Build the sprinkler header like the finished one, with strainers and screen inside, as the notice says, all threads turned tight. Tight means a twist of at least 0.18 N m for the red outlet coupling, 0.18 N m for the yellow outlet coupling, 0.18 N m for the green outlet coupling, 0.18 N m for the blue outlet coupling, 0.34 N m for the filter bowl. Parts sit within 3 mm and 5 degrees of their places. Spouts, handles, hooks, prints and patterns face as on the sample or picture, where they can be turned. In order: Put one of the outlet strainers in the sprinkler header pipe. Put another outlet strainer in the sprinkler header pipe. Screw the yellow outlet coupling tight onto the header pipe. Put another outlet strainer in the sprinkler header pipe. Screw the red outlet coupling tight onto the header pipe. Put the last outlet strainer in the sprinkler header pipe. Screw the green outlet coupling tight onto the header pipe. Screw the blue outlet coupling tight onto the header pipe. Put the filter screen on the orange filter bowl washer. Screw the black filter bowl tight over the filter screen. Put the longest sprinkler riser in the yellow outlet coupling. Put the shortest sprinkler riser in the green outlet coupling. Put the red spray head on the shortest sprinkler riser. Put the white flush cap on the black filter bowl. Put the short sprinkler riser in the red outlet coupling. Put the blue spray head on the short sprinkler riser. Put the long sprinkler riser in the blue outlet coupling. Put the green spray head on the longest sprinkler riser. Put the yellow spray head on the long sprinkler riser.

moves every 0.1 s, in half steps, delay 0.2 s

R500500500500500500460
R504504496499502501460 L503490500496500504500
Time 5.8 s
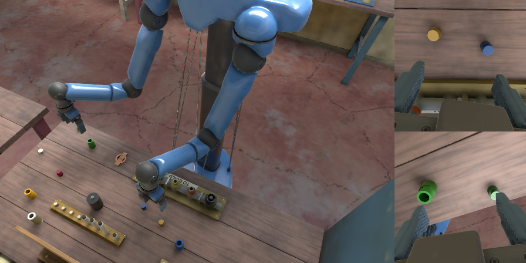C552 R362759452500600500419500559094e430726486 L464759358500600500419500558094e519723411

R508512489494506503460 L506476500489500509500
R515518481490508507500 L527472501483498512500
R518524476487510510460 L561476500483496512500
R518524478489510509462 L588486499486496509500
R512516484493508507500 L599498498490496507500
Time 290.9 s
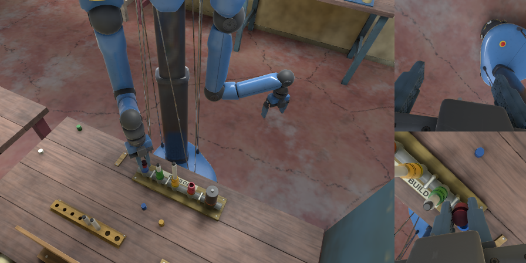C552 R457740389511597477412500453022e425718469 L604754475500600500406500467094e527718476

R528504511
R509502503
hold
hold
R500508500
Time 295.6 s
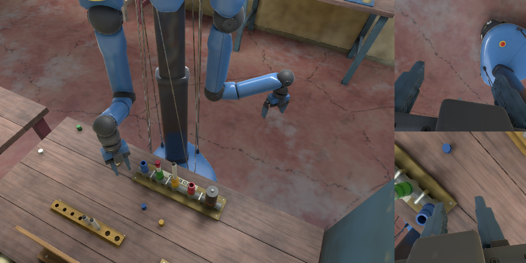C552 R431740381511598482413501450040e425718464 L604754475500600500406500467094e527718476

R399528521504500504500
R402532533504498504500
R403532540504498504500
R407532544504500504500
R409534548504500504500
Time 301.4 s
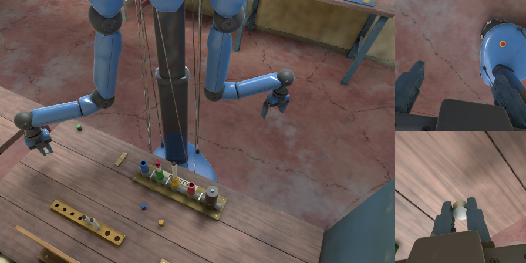C552 R336774422500600500416500446020e407716459 L604754475500600500406500467094e527718476

R597484452
R595486453
R597486452499498499500
R595484450
R595484450
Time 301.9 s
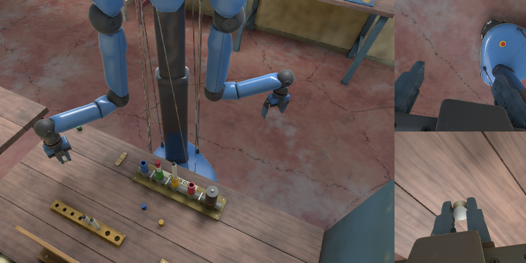C552 R361770410499600500416500446020e419718463 L604754475500600500406500467094e527718476

R595484450
R595484450
R595484450
R597484449500498497500
R597484449
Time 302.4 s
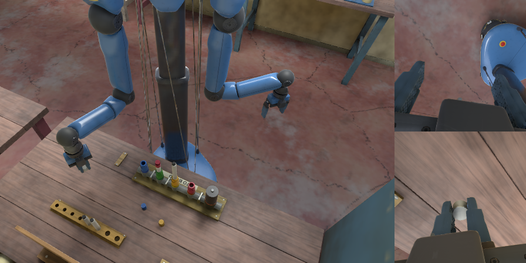C552 R390765395499600500417499445020e424718467 L604754475500600500406500467094e527718476

R595484450
R595484450
R597484449
R597484449
R595482448
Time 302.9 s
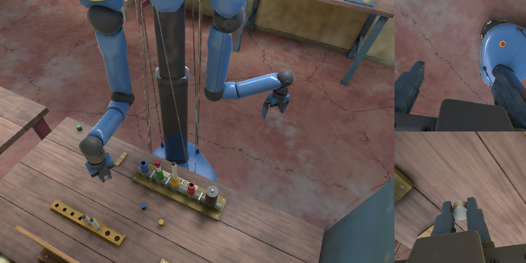C552 R414761383499600500417500444020e424718462 L604754475500600500406500467094e527718476

R597484449500498500500
R597484449
R597482449
R595482450
R597482452
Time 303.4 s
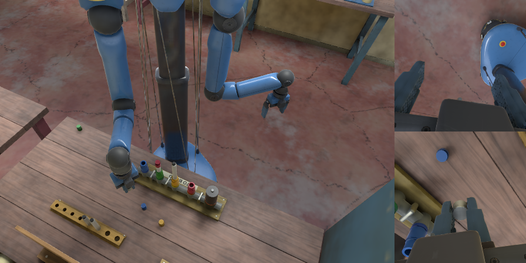C552 R441756370499600500418499443020e428716448 L604754475500600500406500467094e527718476

R600482457
R601482467500498497500
R603484477
R604484484
R606482494
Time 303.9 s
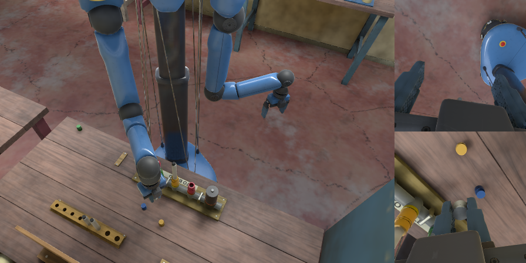C552 R469752358500600501418500443020e439709432 L604754475500600500406500467094e527718476

R608482504
R606484514
R602486521499498499500
R602486527
R604486528
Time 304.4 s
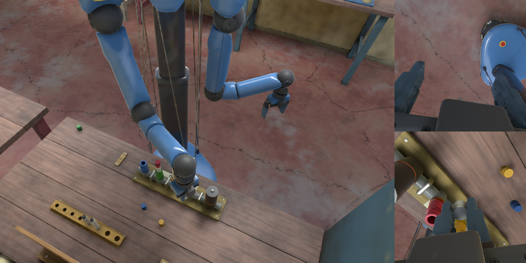C552 R501747360500600500418500442020e456700425 L604754475500600500406500467094e527718476

R590486525
R567488520
R541494512
R516498504
hold
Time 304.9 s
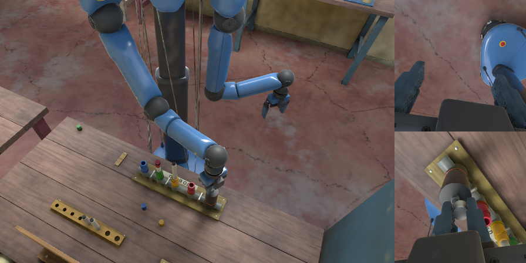C552 R522744366500600500418500442020e467694424 L604754475500600500406500467094e527718476

hold
hold
hold
R500508500
R499516499
